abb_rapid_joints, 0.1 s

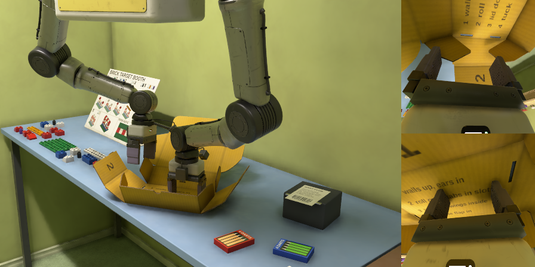R joints 12 8 -73 76 14 -73 54, 244 21 15, 0 0 -100, 25 -97 0, 81. L joints 17 43 -76 108 36 -73 -9, 229 185 100, -14 -4 -99, -96 -24 15, 94. Torso joints 721. Base. Camera -772 -730 556, 79 55 -27, 57 -82 1
T_ROB_R: MoveAbsJ [11.6,7.9,-73.0,76.3,14.2,-72.7,54.0], vmax, fine, tool0;
T_ROB_R: g_MoveTo 80.6;
T_ROB_L: MoveAbsJ [16.8,43.0,-75.9,108.3,36.4,-72.7,-9.2], vmax, fine, tool0;
T_ROB_L: g_MoveTo 94.0;
Set_torso [721.0];
Set_base [0.0,0.0,0.0];

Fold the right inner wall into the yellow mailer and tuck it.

T_ROB_R: MoveAbsJ [11.5,7.7,-72.9,74.8,14.1,-71.4,53.9], vmax, fine, tool0;
T_ROB_R: g_MoveTo 80.4;
T_ROB_L: MoveAbsJ [14.8,42.6,-77.3,109.5,34.3,-72.8,-7.8], vmax, fine, tool0;
Set_torso [719.8];
Set_base [0.0,-0.1,0.0];
